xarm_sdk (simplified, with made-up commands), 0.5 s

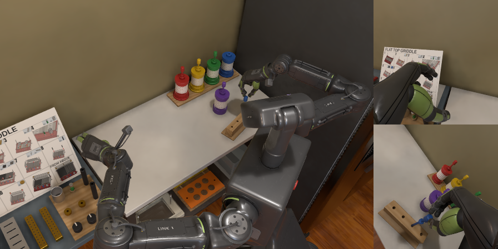R 249 -486 1031, 1 1 -100, 100 6 1, 8, tips 15 34 124, 24 56 126, 6 58 125, -10 40 66, -22 39 60. L 606 93 1085, 39 -52 -76, -92 -25 -30, 80, tips 15 1 124, 23 -95 125, 6 -94 125, -10 -40 66, -22 -39 60. Base. Camera -28 694 2148, 28 -60 -75, -88 -48 5
right.set_servo_cartesian([248.6, -486.3, 1031.3, 179.7, -0.4, 93.2])
right.set_gripper_position(69)
right.move_thumb(15.2, 34.1, 124.3)
right.move_index(24.0, 56.2, 125.9)
right.move_middle(6.5, 57.6, 125.4)
right.move_ring(-9.6, 39.7, 66.0)
right.move_little(-21.6, 38.7, 60.0)
left.set_servo_cartesian([605.9, 92.5, 1084.8, -158.3, -35.3, -87.6])
left.set_gripper_position(709)
left.move_thumb(15.3, 0.8, 124.0)
left.move_index(23.4, -94.5, 125.0)
left.move_middle(6.4, -94.2, 125.3)
left.move_ring(-10.1, -39.8, 66.3)
left.move_little(-21.5, -39.2, 59.6)
base.move(0.0, 0.0, 0.0)

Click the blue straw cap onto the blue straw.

right.set_servo_cartesian([248.5, -486.6, 1025.3, 179.7, -0.5, 93.2])
right.set_gripper_position(0)
right.move_thumb(15.3, 42.6, 124.4)
right.move_index(24.0, 51.0, 125.9)
right.move_middle(6.5, 51.2, 125.5)
right.move_ring(-9.7, 39.7, 66.1)
right.move_little(-21.5, 38.7, 60.1)
left.set_servo_cartesian([605.9, 92.6, 1084.8, -158.4, -35.5, -87.6])
left.set_gripper_position(714)
left.move_thumb(15.1, 1.2, 124.0)
left.move_index(23.5, -95.1, 125.4)
left.move_middle(6.3, -95.0, 124.9)
left.move_ring(-10.0, -39.8, 65.7)
left.move_little(-20.8, -39.3, 59.2)
